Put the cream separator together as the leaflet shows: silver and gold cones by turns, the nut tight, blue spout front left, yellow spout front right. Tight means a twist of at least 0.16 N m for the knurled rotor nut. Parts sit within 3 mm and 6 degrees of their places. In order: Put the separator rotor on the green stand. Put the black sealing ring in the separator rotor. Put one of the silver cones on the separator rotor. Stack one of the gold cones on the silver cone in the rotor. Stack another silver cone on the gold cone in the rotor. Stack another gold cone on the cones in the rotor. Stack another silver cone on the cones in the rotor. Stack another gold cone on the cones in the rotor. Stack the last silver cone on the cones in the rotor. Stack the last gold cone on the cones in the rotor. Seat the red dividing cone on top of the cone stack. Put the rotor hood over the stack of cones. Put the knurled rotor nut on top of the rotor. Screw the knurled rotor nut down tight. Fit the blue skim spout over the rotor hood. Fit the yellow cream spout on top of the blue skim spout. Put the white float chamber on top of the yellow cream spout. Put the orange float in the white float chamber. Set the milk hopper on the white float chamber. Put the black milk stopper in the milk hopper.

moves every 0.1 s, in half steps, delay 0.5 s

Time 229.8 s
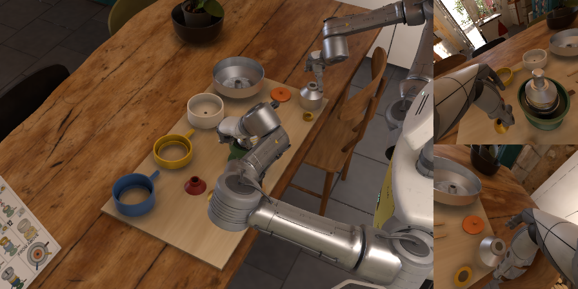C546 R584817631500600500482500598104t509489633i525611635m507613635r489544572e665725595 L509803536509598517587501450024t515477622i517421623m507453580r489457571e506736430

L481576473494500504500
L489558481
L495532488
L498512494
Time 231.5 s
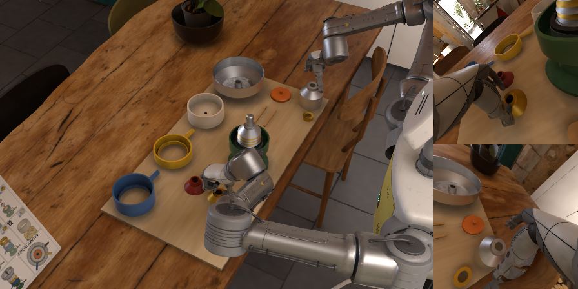C546 R584818631500600500482500598104t509489633i525611635m507613635r489544572e665725595 L497839520500600499587500450024t515477622i517421623m507453580r489457571e503755424

Lt500499500i500499500
Lt500497499i501504499
Lt500496499i501505498m500500498r500499498
Lt500495499i501506498m500500497r500500497
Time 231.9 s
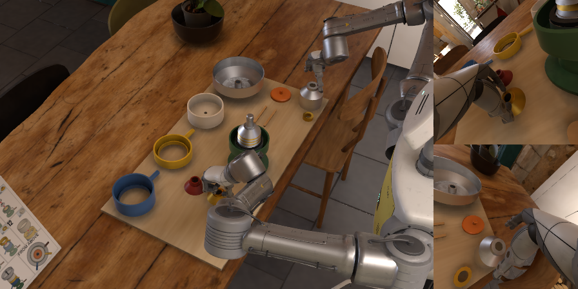C546 R584817631500600500482500598104t509489633i525611635m507613635r489544572e665725595 L497840520500600500587500450016t516471622i517426623m507453580r489457571e503757424

Lt500495499m500500496r500500497
L502498498m500500497r500500497e500492506
L502486498t500496499m500500497r500499498
L504466500t500496499
L504436502t500495499i500504499m500500498r500499498
L506412504t500495499m500499497r500499497e506438504
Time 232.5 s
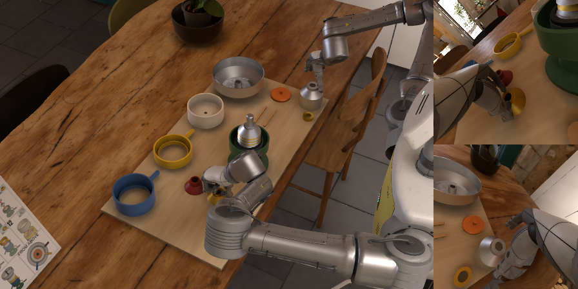C546 R584817631500600500482500598104t509489633i525611635m507613635r489544572e665725595 L496840520500600500587500450012t517469622i518428623m507453577r489456568e503757424

L508396506t500495499i501505499m500500497e508424500
L508392506t500494498i501506498m500500497r500499497e510426498
L508392508t500493498i501507498m500499497e514430503
L510394510t500492497i501508497r500499498e518430505
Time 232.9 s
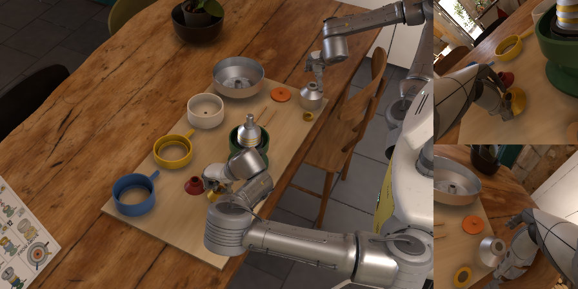C546 R584818631500600500482500598104t509489633i525611635m507613635r489544572e665725595 L497836520500600500587500450011t517468622i518429623m507453574r489456566e503754424

L517398519t500492498i501509497e521434515
L527402529t500491497m500500499e525442527
L536412546t500491498r500500499e530452543
L545426558502500498500t501490497i502510496e534464556
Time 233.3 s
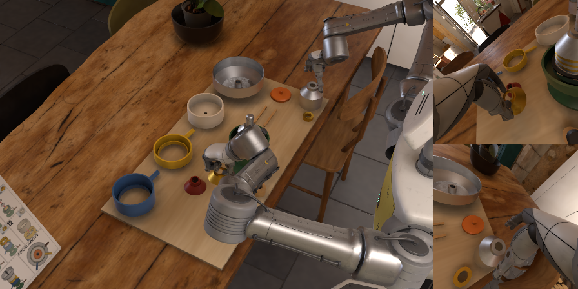C546 R584817631500600500482500598104t509489633i525611635m507613635r489544572e665725595 L498814522500600500587500450011t517468622i518429623m507452570r489454562e504739423

L553444568506500496500t501490497e533476562
L557458573508500496500t501490497
L559474575508500496500t501490497
L559484575506500496500t500490497
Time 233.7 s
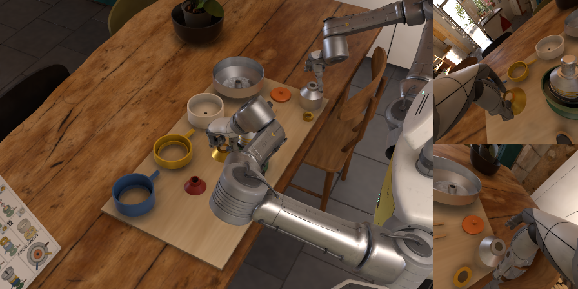C546 R584817631500600500482500598104t509489633i525611635m507613635r489544572e665724595 L502793527500600500587500450011t517468622i518429623m507451568r489454561e508725426

L547492560506500498500t500490497
L534496540t500490497
L517498519504500500500t500490497e515502523
L508498504t500490497
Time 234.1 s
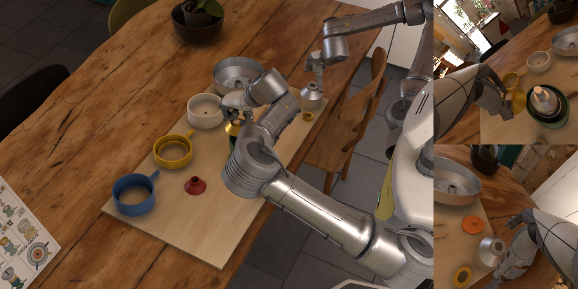C546 R584817631500600500482500598104t509489633i525611635m507613635r489544572e665724595 L513782543502600504587500450011t517467622i518429624m507451568r489454560e515719438

Lt500490497
Lt500490497
Lt500490497
Lt500490497
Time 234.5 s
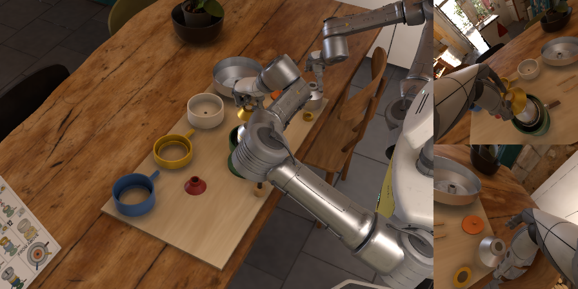C546 R584818631500600500482500598104t509489633i525611635m507613635r489544572e665725595 L522781555504600506587500450011t517467622i518429624m507451568r489454560e521720450

L502500496t500490497
L502518494t500490497
L500534492500500498500t500490497
L500536492t500490497
L500528494t500490497
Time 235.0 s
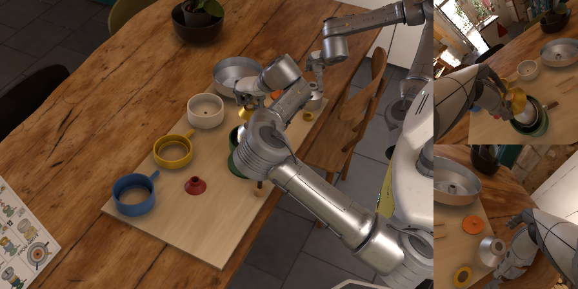C546 R584817631500600500482500598104t509489633i525611635m507613635r489544572e665725595 L522781556504600507587500450011t517467622i518429624m507451568r489454560e522720451

L502524494t500490497
L502522496502500500500t500490497
L502530496506500498500t500490496
L500536496508500494500t500490496e486530495
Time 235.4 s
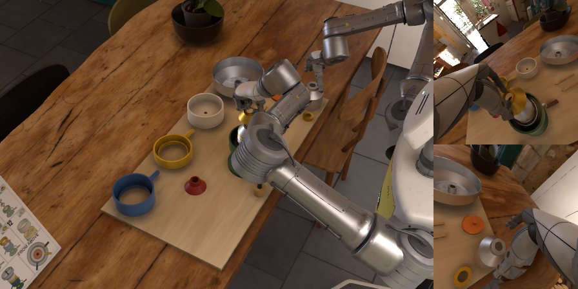C546 R584817631500600500482500598104t509489633i525611635m507613635r489544572e665725595 L522786555505600507587499450011t517467623i518429624m507451568r489454560e521722451

L500534496506500496500t500490496e490524498
L500526496504500498500t500493498i501508497e494522502
L502516496t500497499i500503499e498514504
L502506498t500501500i500499500
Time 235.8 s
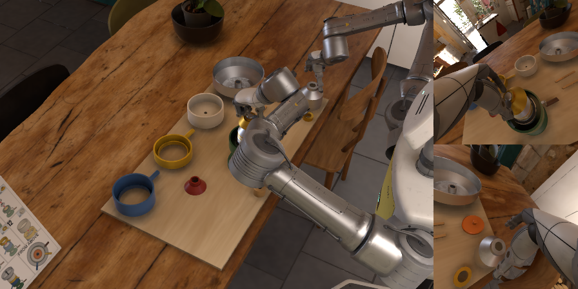C546 R585817631500600500482500598104t509489633i525611635m507613635r489544572e665725595 L522792555505600508587500450011t517467623i518429623m507451568r489454560e519726451

hold
Lt500502500i500498500
Li500498500
Lt499505500i499496500m500501504r500501504
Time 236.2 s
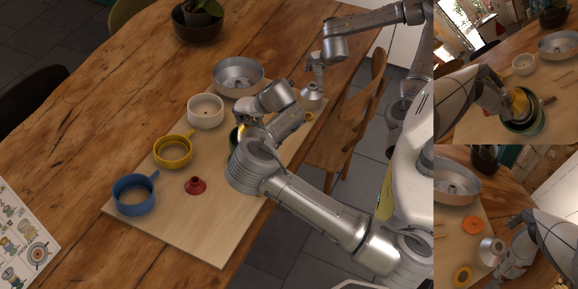C546 R584818631500600500482500598104t509489633i525611635m507613635r489544572e665725595 L522799554507599512587500450011t517468622i518429623m507451568r489454560e517731450

Lt499508500i499493500m500502507r500503506
Li499495500m500502508r500503507
Li500498500m500500507r500501506
L500498496m499499505r500500505
L495492488
